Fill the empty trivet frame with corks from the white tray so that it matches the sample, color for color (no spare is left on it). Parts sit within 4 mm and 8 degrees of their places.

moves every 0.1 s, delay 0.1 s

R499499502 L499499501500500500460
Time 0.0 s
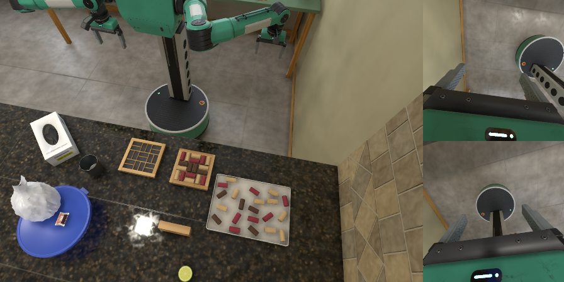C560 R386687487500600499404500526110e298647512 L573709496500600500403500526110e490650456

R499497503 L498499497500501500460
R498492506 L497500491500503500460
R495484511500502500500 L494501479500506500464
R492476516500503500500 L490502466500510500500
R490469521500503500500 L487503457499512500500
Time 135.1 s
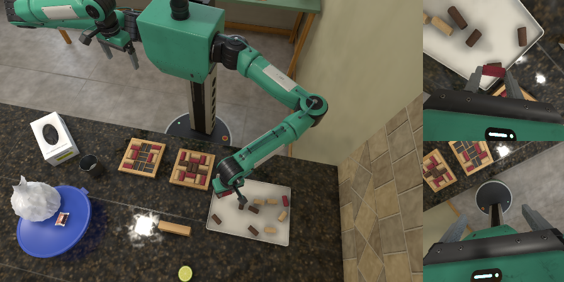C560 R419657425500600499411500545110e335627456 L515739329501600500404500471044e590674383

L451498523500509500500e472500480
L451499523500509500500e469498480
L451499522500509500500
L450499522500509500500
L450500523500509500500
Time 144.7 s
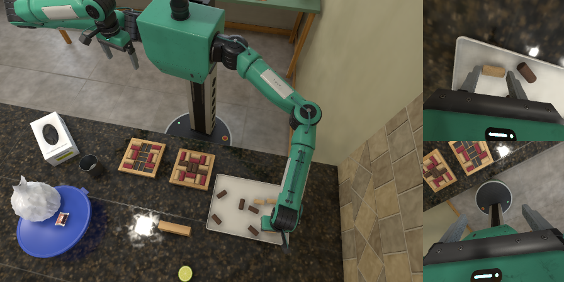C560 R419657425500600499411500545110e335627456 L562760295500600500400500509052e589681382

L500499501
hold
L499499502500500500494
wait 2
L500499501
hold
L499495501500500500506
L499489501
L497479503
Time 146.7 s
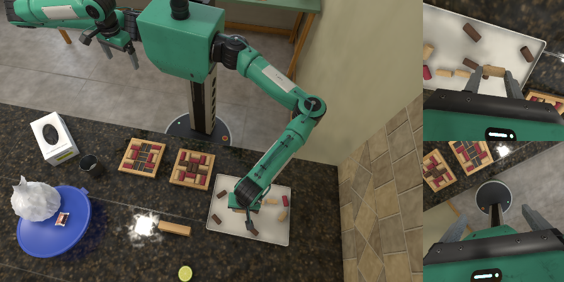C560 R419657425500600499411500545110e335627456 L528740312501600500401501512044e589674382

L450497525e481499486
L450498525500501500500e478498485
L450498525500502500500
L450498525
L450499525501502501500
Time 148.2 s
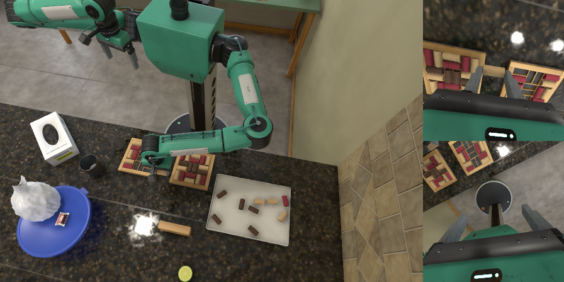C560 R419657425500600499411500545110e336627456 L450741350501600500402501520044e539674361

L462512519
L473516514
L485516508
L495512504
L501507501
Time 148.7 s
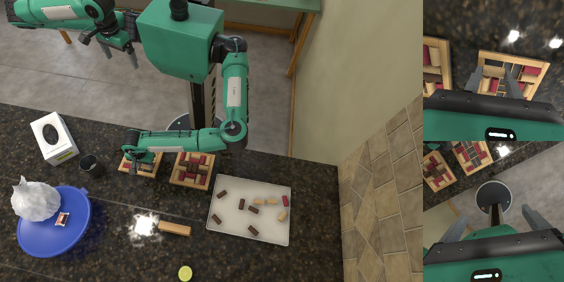C560 R419657425500600499411500545110e336627456 L429749360500600500402500521044e521679360

hold
hold
hold
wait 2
L502500500
hold
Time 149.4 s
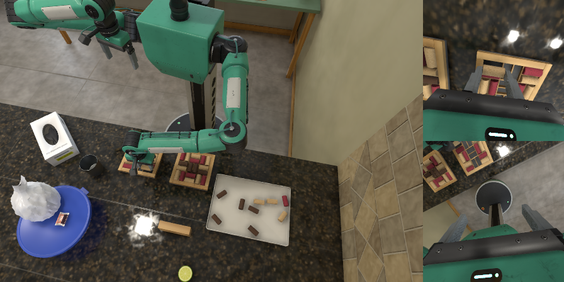C560 R419657425500600499411500545110e336627456 L429751360500600500402500521044e521680360

hold
hold
L501503501
L501507501
L501510501
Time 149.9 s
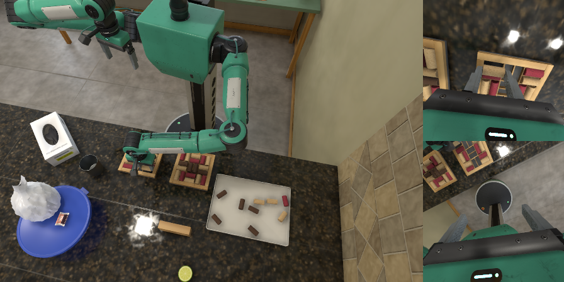C560 R419657425500600499411500545110e336627456 L430752360500600500402500521044e521681360

L501510501
L500509501
L500507501e497503501
L501505501e497499500
L501503501500500500510e498499500
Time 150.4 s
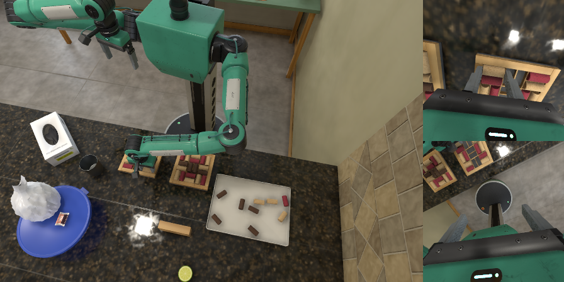C560 R419656425500600499411500545110e336627456 L429757360500600500402500521044e521684360

L501501501500500500509e498502500
Le499503501
hold
hold
hold
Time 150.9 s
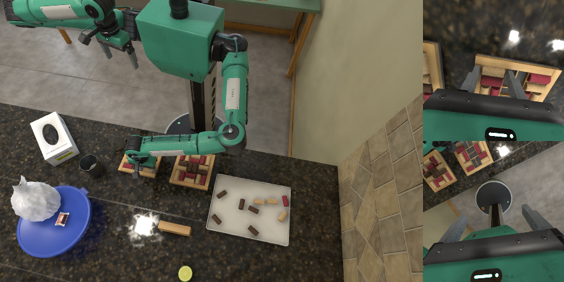C560 R419657425500600499411500545110e335626456 L430758360500600500402500521053e521683361

hold
hold
L501492501
L502485501
L510477498500502500500
L520472494500505500500
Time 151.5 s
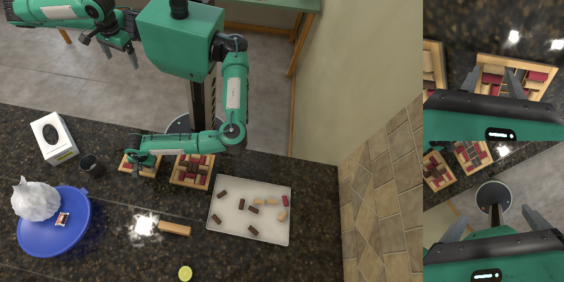C560 R419657425500600499411500545110e335626456 L430754360500600500402500521053e521682360

L534475490500509500500
L544480486500514500500e540486501
Re500502499 L549486484500518499500
L550489484500520499500
L550491484500521499500
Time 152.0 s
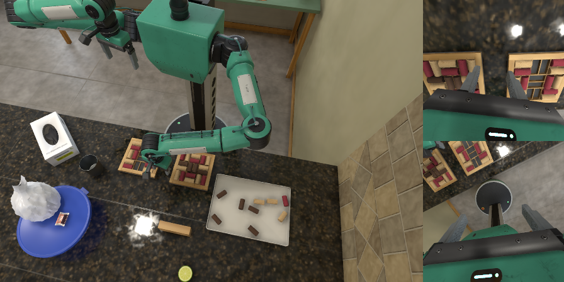C560 R419656425500600499411500545110e336627456 L451743352500600500411500545053e540674361

L551495484500522499500
L550495483499522499500
L550497484499522499500
L550497484500521499500
L551498484500521499500
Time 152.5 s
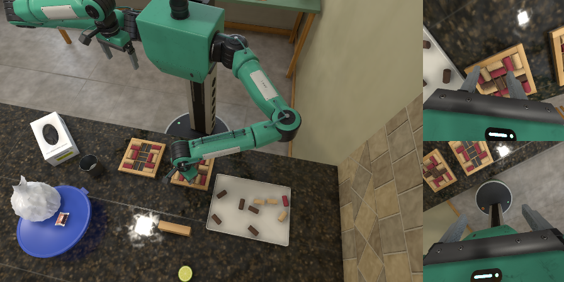C560 R419657425500600499411500545110e335626456 L479740343500600500437500577053e565673368

L550498483500522500500e534498518
L550499483499522500500e531497519
L550499484499521499500e529499519
L550499485500521498500e527501519
L550499484500522499500e524501518
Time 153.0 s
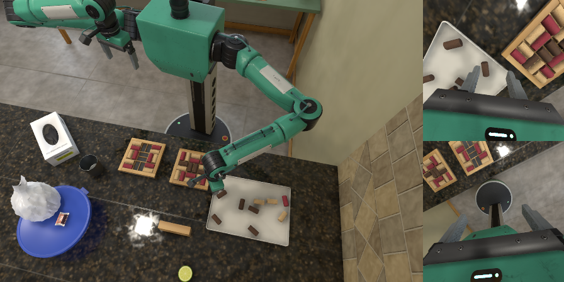C560 R419657425500600499411500545110e335626456 L507740333500600500473500596053e585672379

L550499484499522499500e521500519
L550499484499522499500e519500517
L549500484499521499500e516500515
L549501484500521499500
L549501484500522499500
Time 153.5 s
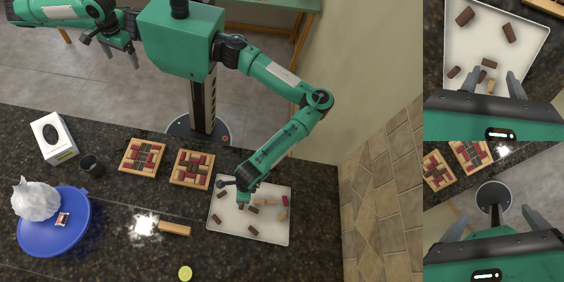C560 R419657425500600499411500545110e335626456 L534741324500600500514500599053e597673390

L549502484499522499500
L550504485499522499500
L549505485499521499500
L548507484499520499500
L545511485500517499500e500500499
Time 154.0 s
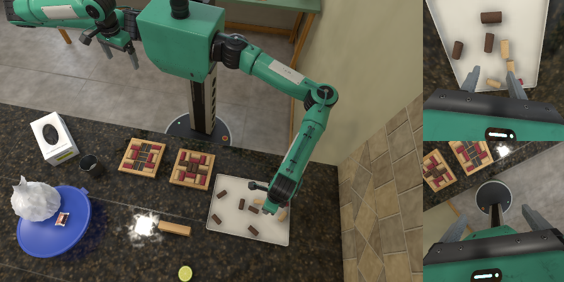C560 R419657425500600499411500545110e335626456 L562743314500600500552500585053e603674396

L540514487500512499500
L529516491499507499500
L518518496499503499500
L507514498
L501510500
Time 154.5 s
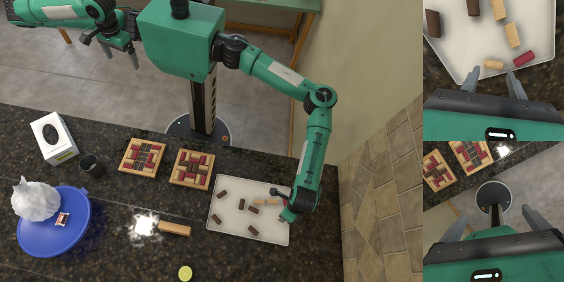C560 R419657425500600499411500545110e335626456 L578753309500600500565500576053e603676396

hold
hold
hold
hold
L499499502500501500500
L499499502500500500500
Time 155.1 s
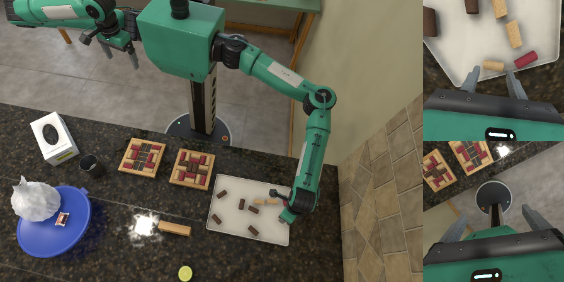C560 R419657425500600499411500545110e335626456 L578755308500600500565500576053e603676396

hold
L499501502500499500500
L499505502
L499507501500499500500
L499508501
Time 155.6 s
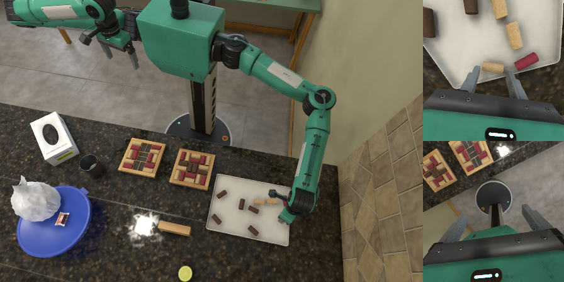C560 R419657425500600499411500545110e335626456 L578757309500600500564500576053e603677396

L500507501
L500505501
hold
L499500502
L499499502499500500486
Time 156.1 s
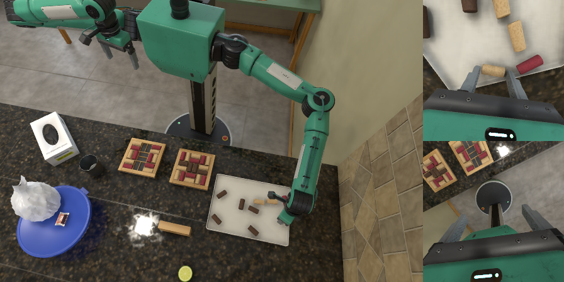C560 R419657425500600499411500545110e335626456 L578760309500600500564500577053e602678395

hold
L500498501500500500500
hold
hold
L499498501500500500494
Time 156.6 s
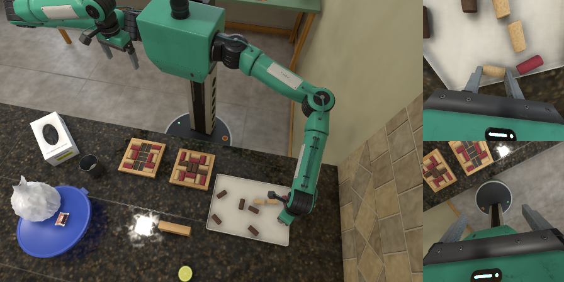C560 R419657425500600499411500545110e335626456 L578760309500600500564500577044e602678395

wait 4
L499498502
hold
L499498502
hold
hold
Re502505499 L499492502500500500506e500505500
L499485502
L496475503
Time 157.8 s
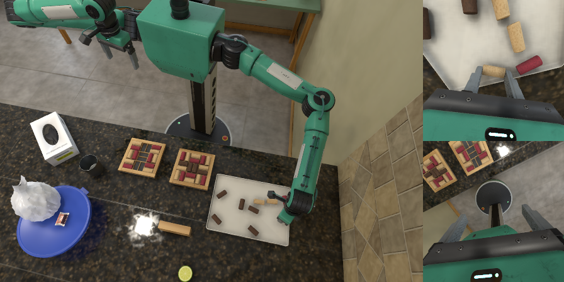C560 R419657425500600499411500545110e335627456 L578759309500600500564500577044e603678395

L489468506
L476470514500499500500
L464474520500498500500
L457481523500497500500
L454487524500496501500
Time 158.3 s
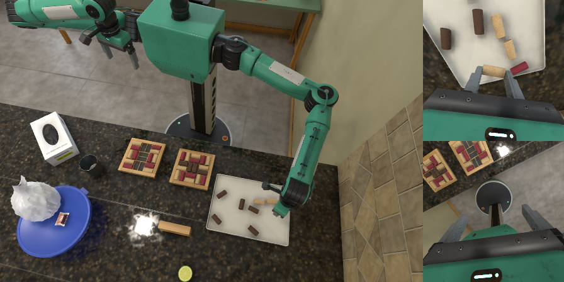C560 R419657425500600499411500545110e335627456 L568745314500600500563500578044e605676399

L452490525501495501500e497496495
L452492526501495501500e495496492
L452494526501496500500e492498490
L452496526500496500500e490500487
L452497526500496501500e488500486
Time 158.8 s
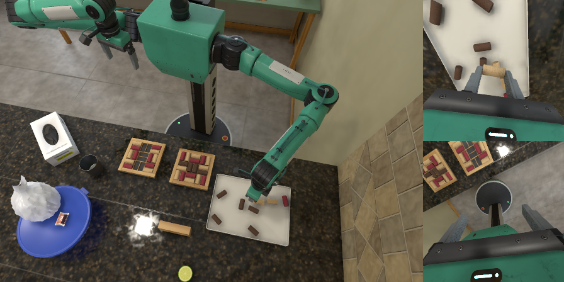C560 R419657425500600499411500545110e336627456 L543740327500600500556500583044e604675397

L452498526501496501500e487500484
L452498525501495501500e483499481
L452498525500495500500
L452498526500496500500
L452499526500496501500
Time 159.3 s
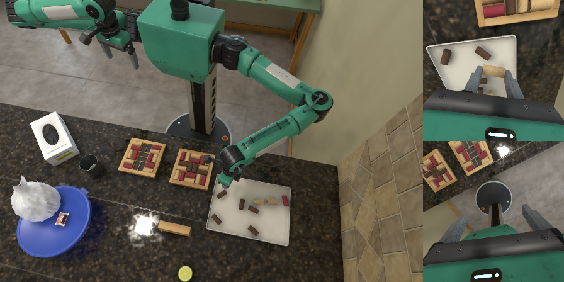C560 R419657425500600499411500545110e336627456 L517739340500600500548500588044e596674388

L452499526501496501500e473500476
L452499526501496501500e469498476
L452499526500496500500e466499476
L453499526500495500500e463501476
L453499526500495500500e461501477
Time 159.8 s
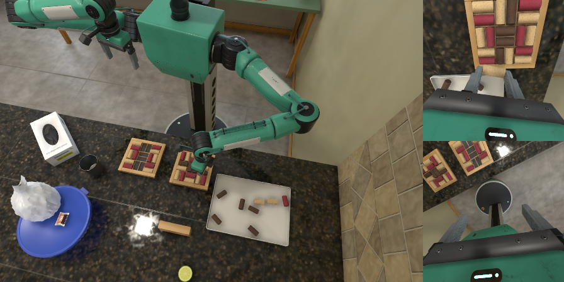C560 R419657425500600499411500545110e336627456 L491739354500600500541500591044e581674376

L453499526500496501500e458501479
L452500526500496501500
L453500525500496501500
L453501525501496500500
L453501526501495500500e449501486
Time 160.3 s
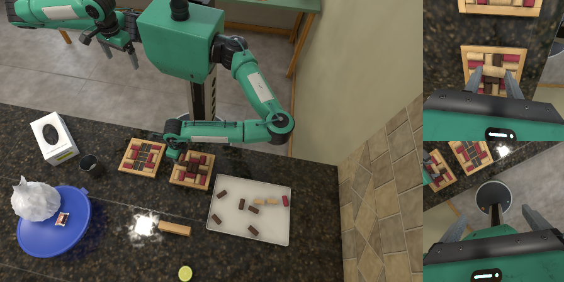C560 R419657425500600499411500545110e336627456 L465739368500600500533500594044e557675365

L453502526500495501500
L453502525500496501500
L454504526500496501500
L455506525500496501500
L457508523500497500500e450507502
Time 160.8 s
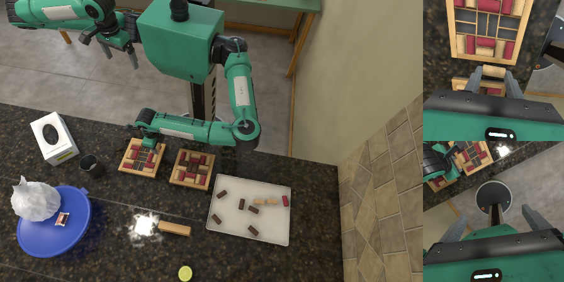C560 R419657425500600499411500545110e336628456 L439741381500600500525500597044e529677360

L461511521500498500500e455506504
L471514517
L482516511
L492514505
L499510501
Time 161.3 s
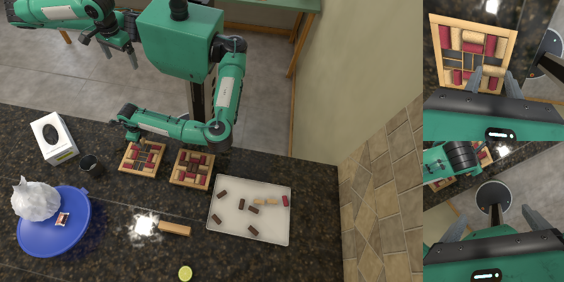C560 R418657425500600499411500545110e336627456 L420748391501600500522500598044e508682362

L501504501
hold
hold
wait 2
L502500500
L503500500
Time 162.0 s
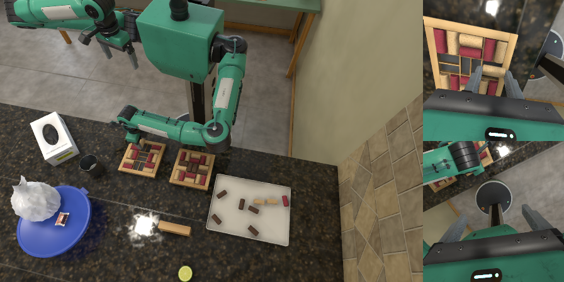C560 R419657425500600499411500545110e336627456 L420751391500600500522500598044e507683362

hold
hold
hold
L502499499
L502500498
L502503498
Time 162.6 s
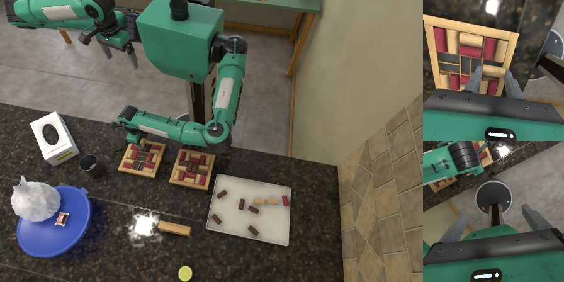C560 R419657425500600499411500545110e336627456 L420751391500600500522500598044e508683362

L502507499
L501509500
L501509501
L501508501
L501507501
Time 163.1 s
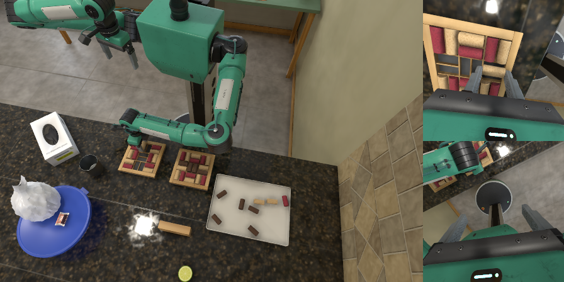C560 R419657425500600499411500545110e336627456 L421755390500600500522500598044e508686362

L501505500
L501502500500500500510
L501501501500500500509
L501500501
hold
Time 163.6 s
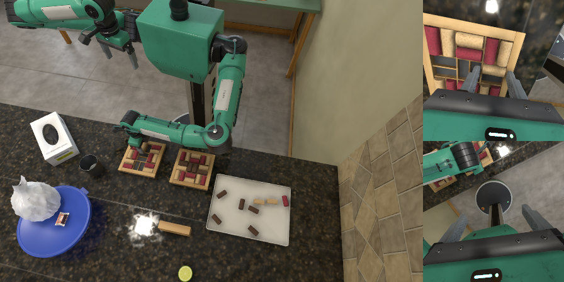C560 R419657425500600499411500545110e336627456 L421758390500600501522499598053e508687362

hold
hold
L501493501
L502485500
L509477496499501500500
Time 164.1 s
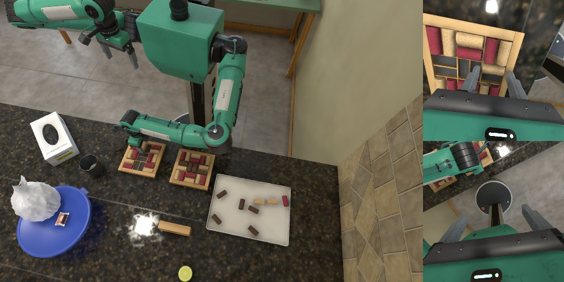C560 R419657425500600499411500545110e336627456 L421756390500600500522500598053e508687362

L518471491499502500500e520480495
L529473483500505500500
L539478477500509500500
L545485474500511500500
L546490474500511500500
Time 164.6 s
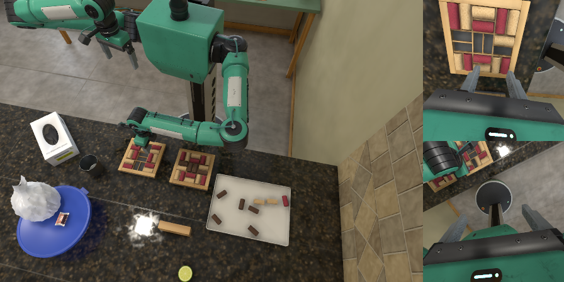C560 R419657425500600499411500545110e336627456 L435743381500600499532501595053e522678360

L545493473500511499500e548492503
L545494473500511499500
L545496473500510499500
L546497473500510500500
L546499473499511500500
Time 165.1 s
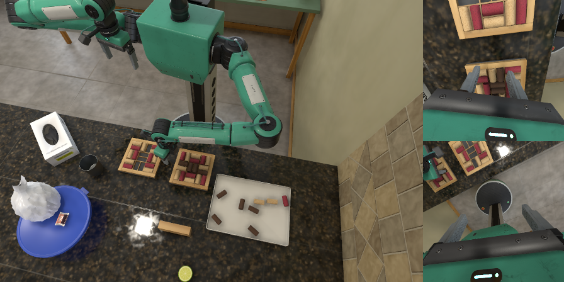C560 R419657425500600499411500545110e336628456 L460740366500600500550500586053e549675363

L546500473499511499500e540497514
L545500473500511499500e537496515
L545500473500511499500e535499517
L545502474499511499500e533501517
L545503473499511500500e530501517
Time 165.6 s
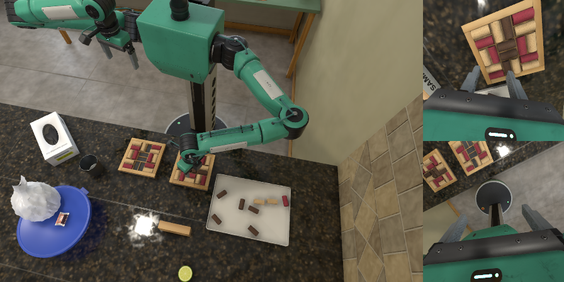C560 R419657425500600499411500545110e336627456 L485741351500600500568500574053e573675371

L545505473499511500500e526501517
L544508474499510499500
L541512476500509499500
L536516479500508499500
L525518485499505500500
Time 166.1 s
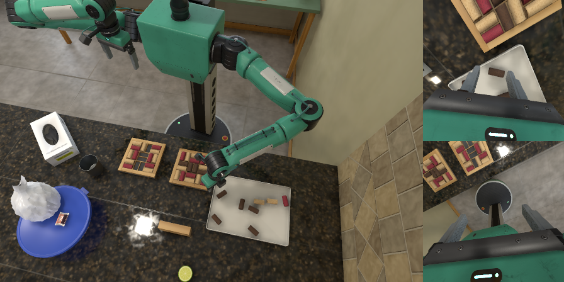C560 R419657425500600499411500545110e336627456 L508746336500600501580500559053e587676381

L515520492499502500500
L506516497
L501510500
hold
L499500501
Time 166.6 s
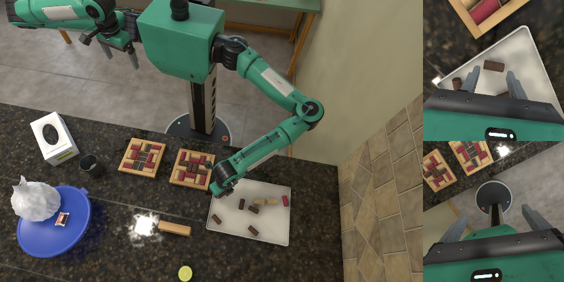C560 R419657425500600499411500545110e336627456 L514755332500600500582500557053e590679383

hold
L499499502
L499499502
L500503502500501500500
L501507503
L501509503
L500508502
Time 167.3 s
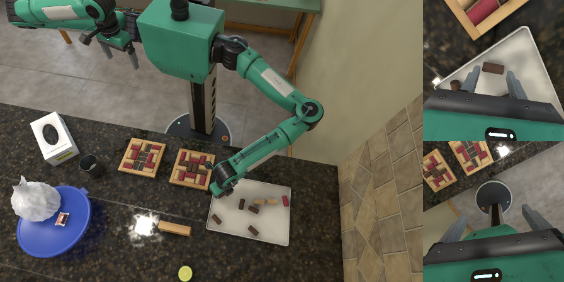C560 R419657425500600499411500545110e336627456 L514757333500600500583500556053e590680383

L500506501
L499503501
L499501501
hold
hold
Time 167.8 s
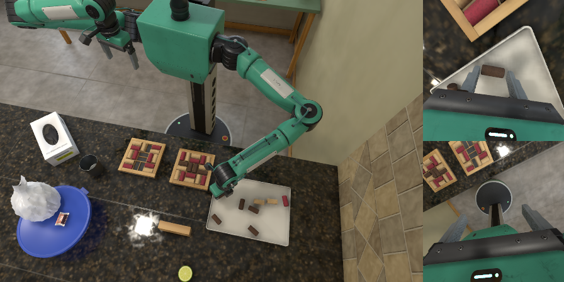C560 R419657425500600499411500545110e336627456 L514760333500600500583500556053e590681383

L500499501500500500486
hold
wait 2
L500499501500500499494
hold
hold
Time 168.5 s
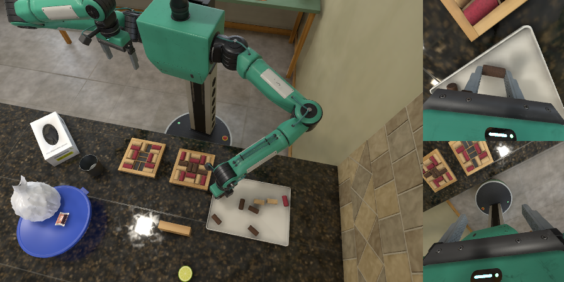C560 R419657425500600499411500545110e336627456 L515760333500600500583500556044e590681383

hold
L499499502
L498499502
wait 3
L500493501500500500506
L499485502e501492500
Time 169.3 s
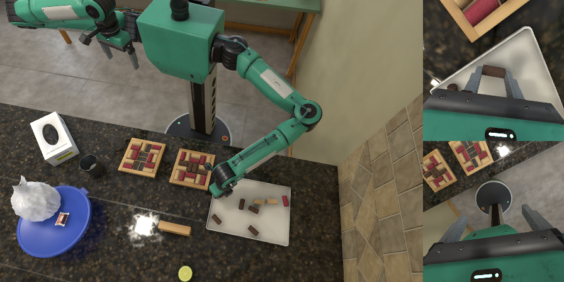C560 R419657425500600499411500545110e336627456 L514760333500600500583500556044e589681383

L496475503
L491467504500499500500
L477467509500495500500
L464472513500492500500
L455480516500490500500e474492480
